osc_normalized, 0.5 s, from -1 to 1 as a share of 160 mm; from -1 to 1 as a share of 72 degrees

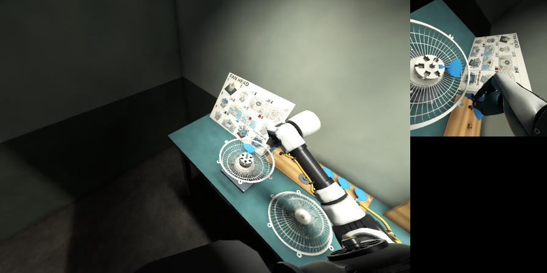R 455 -443 163, -3 -29 -96, 99 12 -7, 0, tips 15 39 124, 17 54 126, 6 44 67, -10 41 60, -21 38 55. Base. Head -15 46. Camera 70 -27 708, 67 -18 -72, -26 -97 0

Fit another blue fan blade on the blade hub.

[-0.070, 0.501, -0.121, -0.005, -0.060, -0.148, 1.00, 0.000, 0.000, 0.000, 0.000, 0.000, 0.000, 0.000, 0.000, 0.000, 0.000, 0.000, 0.000, 0.000, 0.000, 0.000, 0.000, 0.000, 0.000, 0.000, 0.000]
